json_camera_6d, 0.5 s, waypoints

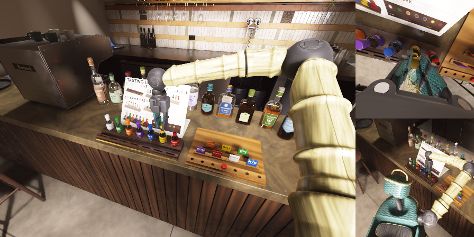R -79 25 757, 0 81 59, 95 19 -26, 20. Base. Head -16 36. Camera 617, 0 -81 -59
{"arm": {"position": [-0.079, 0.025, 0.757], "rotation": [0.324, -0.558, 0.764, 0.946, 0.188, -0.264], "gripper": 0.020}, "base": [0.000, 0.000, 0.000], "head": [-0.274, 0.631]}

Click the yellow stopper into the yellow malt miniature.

{"arm": {"position": [-0.079, 0.032, 0.763], "rotation": [0.324, -0.553, 0.767, 0.946, 0.187, -0.265], "gripper": 0.012}, "base": [0.000, 0.000, 0.000], "head": [-0.273, 0.631]}
